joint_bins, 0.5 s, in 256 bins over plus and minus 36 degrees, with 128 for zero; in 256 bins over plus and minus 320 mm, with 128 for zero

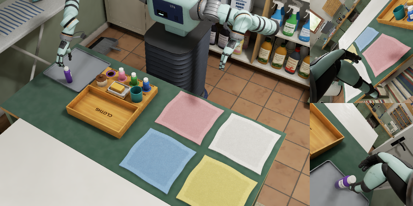R joints 101 70 -91 85 -116 59 -152, 655 -288 145, 0 1 -100, 100 1 0, 46, tips 12 10 105, 18 68 105, 3 69 105. L joints -24 78 67 128 123 -105 55, 342 444 236, 0 0 -100, -100 0 0, 81, tips 13 10 103, 18 -89 104, 3 -89 105. Torso joints 192. Base. Camera 1566 830 1333, -56 -36 -74, -52 85 -2

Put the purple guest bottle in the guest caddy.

113 124 128 123 124 112 134 146 128 128 128 128 128 128 128 128 128 128 128 128 128 128 128 128 255 128 128 128 128 128 128 128 128 128 128 128 128 128
